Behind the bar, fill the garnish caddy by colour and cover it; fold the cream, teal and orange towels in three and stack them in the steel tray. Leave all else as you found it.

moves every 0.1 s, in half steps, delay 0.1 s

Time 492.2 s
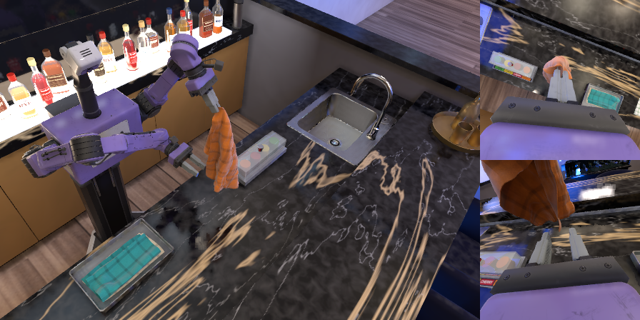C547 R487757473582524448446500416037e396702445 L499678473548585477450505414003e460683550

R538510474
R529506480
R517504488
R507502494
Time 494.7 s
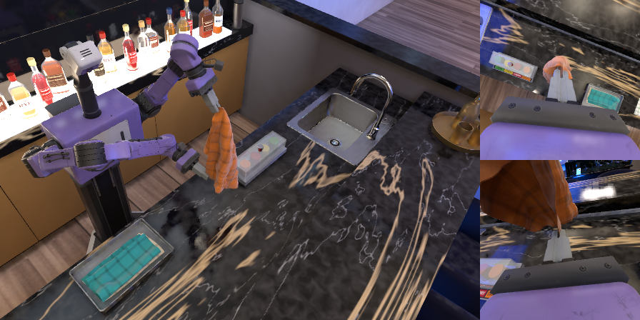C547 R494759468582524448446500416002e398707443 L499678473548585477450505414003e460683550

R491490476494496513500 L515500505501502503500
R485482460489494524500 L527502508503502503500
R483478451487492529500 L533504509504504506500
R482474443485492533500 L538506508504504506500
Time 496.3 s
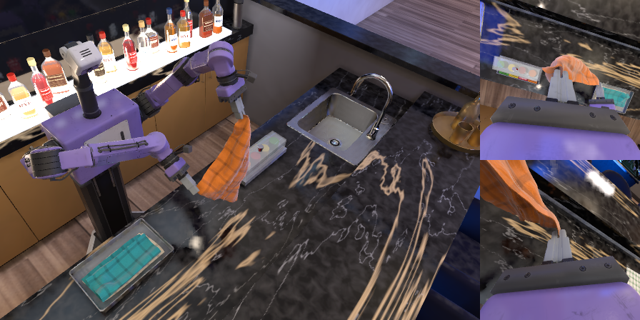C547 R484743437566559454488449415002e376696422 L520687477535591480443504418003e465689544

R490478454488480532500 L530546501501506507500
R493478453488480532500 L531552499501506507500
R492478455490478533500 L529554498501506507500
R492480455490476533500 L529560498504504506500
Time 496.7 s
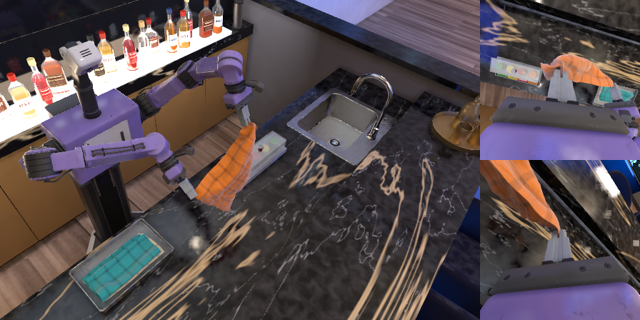C547 R483740429560568457507442419002e373695420 L526696477531593480440503420003e469692544

R494480455490476531500 L527562495504504506500
R495482458490476531500 L523564493504504506500
R497482459493476530500 L522566490502504505500
R499482462493474530500 L520566489502504505500
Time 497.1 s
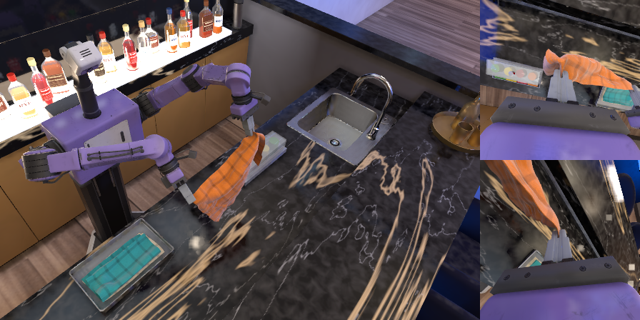C547 R482736421552576461529441424002e372696419 L530706476527594482438503421003e473696545

R499482464493474530500 L522570490501504507500
R500482465493474530500 L521574488503504508500
R500482465494474528500 L519576487501504507500
R503484469495474526500 L517574486502504505500
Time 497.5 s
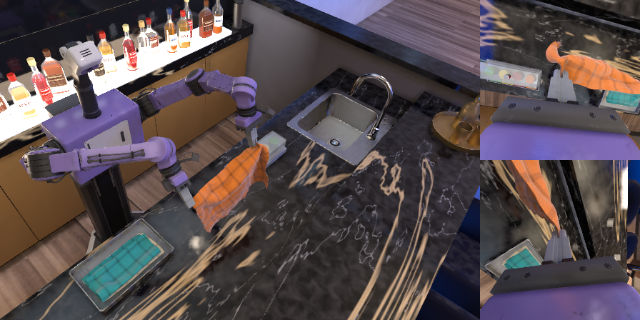C547 R482734415544583465549446432002e375696421 L534718474523596482437501423003e478702546

R502486472496476524500 L515568487502504505500
R503490479498480519500 L512554492503504503500
R500492485498486514500 L507540494
L503522497
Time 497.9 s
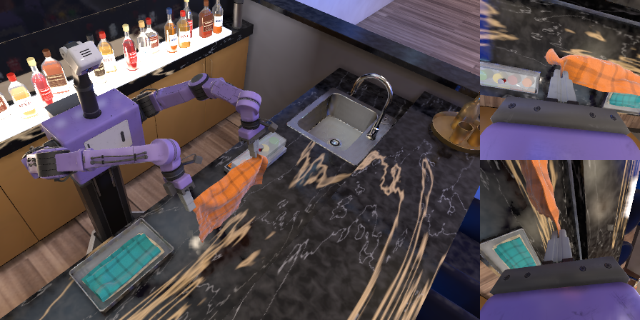C547 R483731411536588470565453441002e380698424 L537730472520597483435500424003e481707546

R499496497
hold
hold
hold
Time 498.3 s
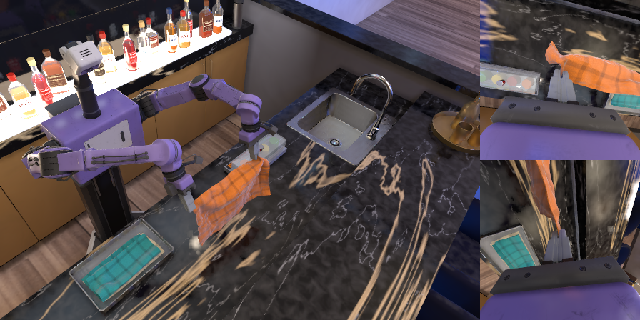C547 R483731410535588469567453442002e381698424 L537731472520597483435500424003e482708546

hold
hold
hold
hold
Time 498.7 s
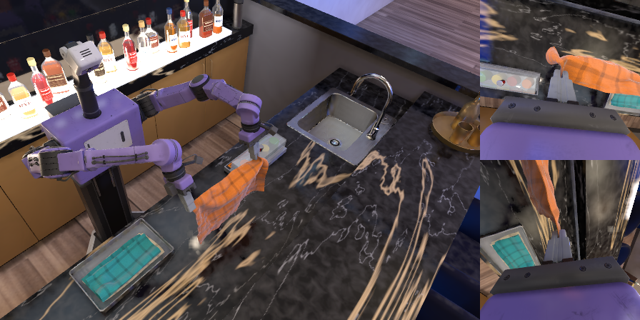C547 R483731410535588469567453442002e381698424 L537731472520597483435500424003e482708546

hold
hold
hold
hold
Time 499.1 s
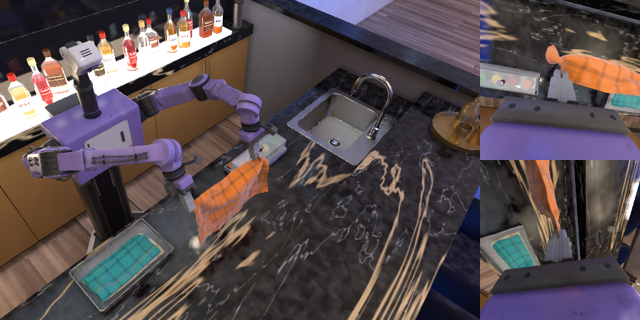C547 R483731410535588469567453442002e381698424 L537731472520597483435500424003e482708546

L500500500
hold
hold
hold
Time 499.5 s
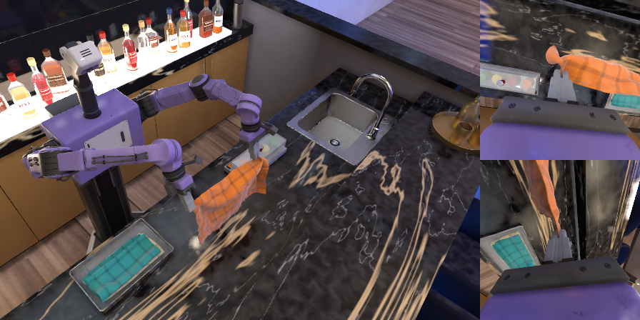C547 R483731410535588469567453442002e381698424 L537731472520597483435500424003e482708546

hold
hold
hold
hold
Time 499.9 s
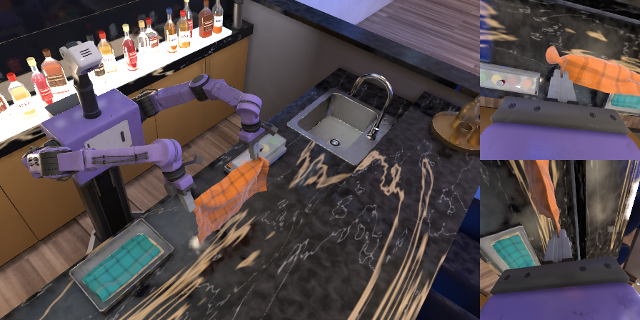C547 R483731410535588469567453442002e381698424 L537731472520597483435500424003e482708546

hold
hold
hold
hold
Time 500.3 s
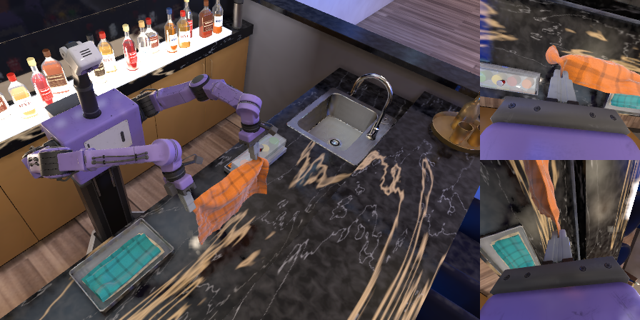C547 R483731410535588469567453442002e381698424 L537731472520597483435500424003e482708546

hold
hold
hold
hold
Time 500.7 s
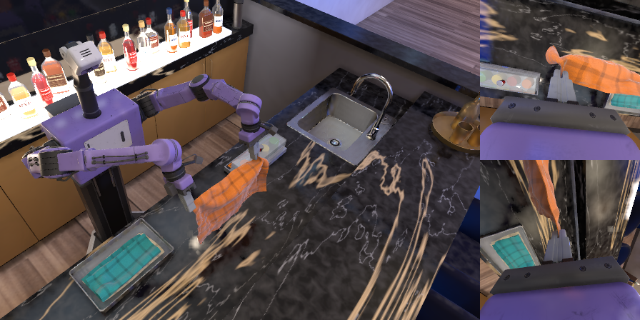C547 R483731410535588469567453442002e381698424 L537731472520597483435500424003e482708546

hold
hold
hold
hold
hold
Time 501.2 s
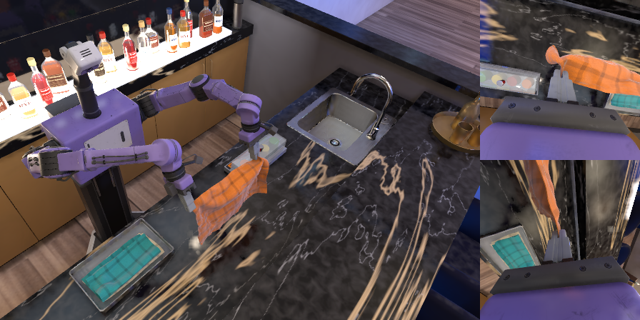C547 R483731410535588469567453442002e381698424 L537731472520597483435500424003e482708546

hold
hold
hold
hold
hold
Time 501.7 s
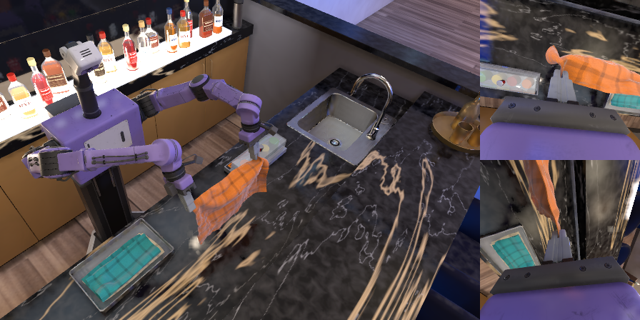C547 R483731410535588469567453442002e381698424 L537731472520597483435500424003e482708546

hold
hold
hold
R502514495 L503514497
R506530492 L507530494498500499500
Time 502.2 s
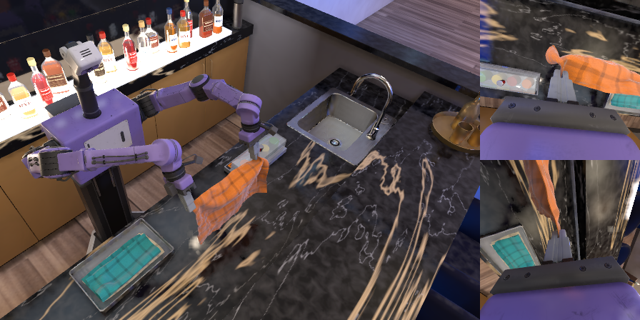C547 R483731410535588469567453442002e381698424 L537731472520597483435500424003e482708546

R508554488498500499500 L512552492
R508570488 L514568493
R503580493 L510578498498500499500
R496580500 L500580504
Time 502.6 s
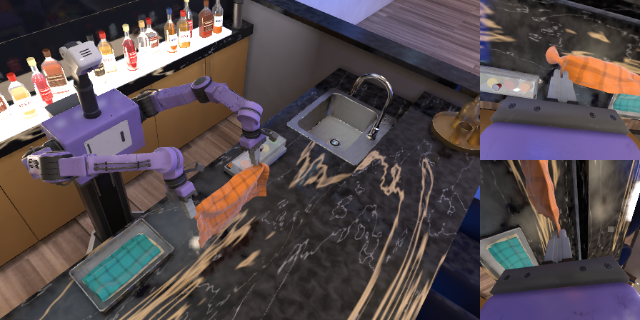C547 R484740408536588469567452442002e381700422 L539740471520596483435500424003e483711547

R478572514 L483572519501500503500
R463560529 L465560533504500506500
R451550541502498501500 L452550544507502508500
R444544547 L445544548509502509500
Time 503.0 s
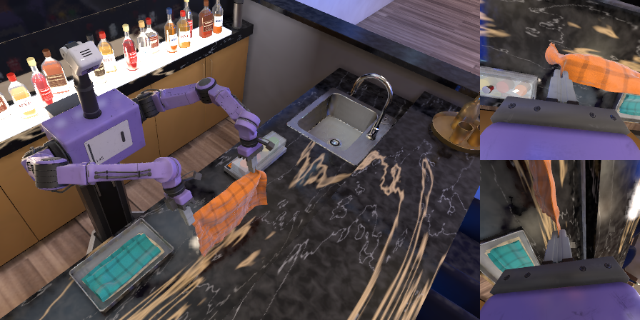C547 R480753412536588469566452443002e377702416 L535753475518597484435500424003e487717557

R443544549 L445542548509500509500
R446544546503500503500 L448546547508500510500
R449548545 L449548545508500510500
R449548545 L449548545508500510500
